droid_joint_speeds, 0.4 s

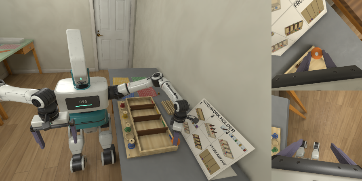R joints 134 22 -105 84 -50 98 -121, 430 -95 225, 0 0 -100, 0 -100 0, 128. L joints -26 118 23 81 111 -85 54, 453 537 105, 7 8 -99, 78 -62 0, 49. Torso joints 216. Base. Camera 916 102 803, -81 26 -53, 26 96 7

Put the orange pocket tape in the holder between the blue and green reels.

[0.00, 0.00, 0.00, 0.00, 0.00, 0.00, 0.00, 0.00, 0.66, -0.23, -0.24, 0.91, -0.16, -0.20, 1.11, 0.67, 0.000, 0.000, 0.000, 0.000]
